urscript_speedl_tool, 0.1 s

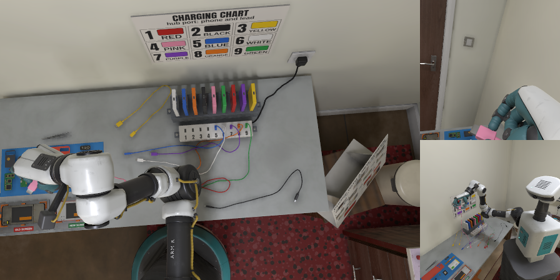R -391 707 25, -41 87 -26, -85 -26 46, 4, tips 18 33 106, 18 60 108, 6 44 65, -10 42 58, -21 41 53. Base. Camera 2091, -1 99 17, 100 1 0

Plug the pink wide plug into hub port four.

speedl(in_tool([-0.009, -0.029, 0.048, 0.10, -0.08, 0.03]), a=5)
rq_move(255)
set_thumb([0.000, 0.000, 0.000])
set_index([0.000, 0.000, 0.000])
set_middle([0.000, 0.000, 0.000])
set_ring([0.000, 0.000, 0.000])
set_little([0.000, 0.000, 0.000])
set_base([0.000, 0.000, 0.00])
